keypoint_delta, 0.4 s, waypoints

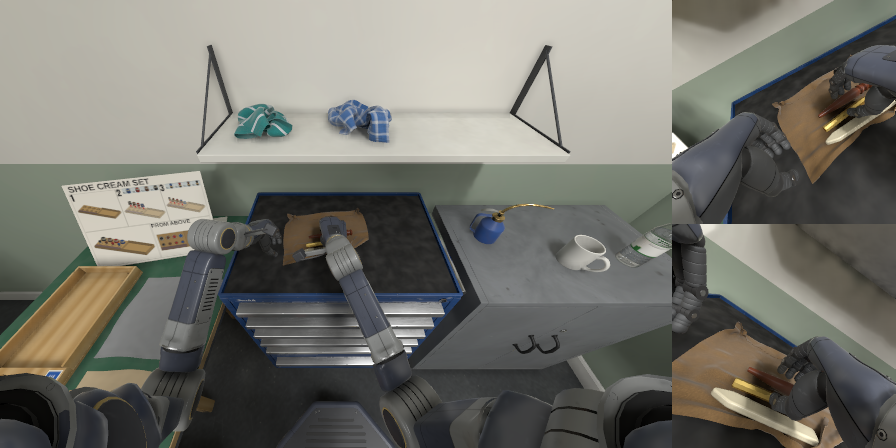R -38 556 486, -16 88 45, -9 -47 88, 30, tips 15 25 125, 20 69 126, 4 69 125, -13 70 121, -28 71 110. L -181 531 420, 24 97 5, 0 6 -100, 31, tips 15 -24 125, 21 -70 125, 4 -70 125, -12 -70 121, -27 -72 109. Base. Head 0 46. Camera 1549, 0 72 70, 100 0 0

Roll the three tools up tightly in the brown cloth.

R499501506500502497499498505t500499499l500500500 L500500500t500500500i500500500r500500500l500500500 B500500500
